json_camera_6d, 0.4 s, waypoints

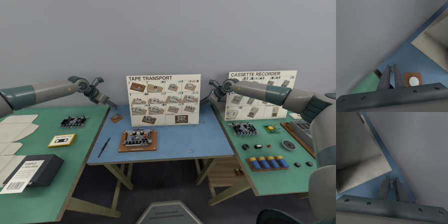R 225 -55 824, -47 35 81, 52 -63 58, 21. L -376 -45 785, 26 36 90, 83 39 -39, 13. Base. Camera 559, 0 -71 -70
{"right": {"position": [0.225, -0.055, 0.824], "rotation": [-0.713, -0.692, -0.115, 0.517, -0.629, 0.580], "gripper": 0.021}, "left": {"position": [-0.376, -0.045, 0.785], "rotation": [0.488, -0.850, 0.198, 0.835, 0.388, -0.391], "gripper": 0.013}, "base": [0.000, 0.000, 0.000]}

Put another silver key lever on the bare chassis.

{"right": {"position": [0.225, -0.055, 0.825], "rotation": [-0.713, -0.692, -0.114, 0.518, -0.630, 0.579], "gripper": 0.015}, "left": {"position": [-0.376, -0.045, 0.785], "rotation": [0.487, -0.850, 0.198, 0.835, 0.387, -0.391], "gripper": 0.013}, "base": [0.000, 0.000, 0.000]}
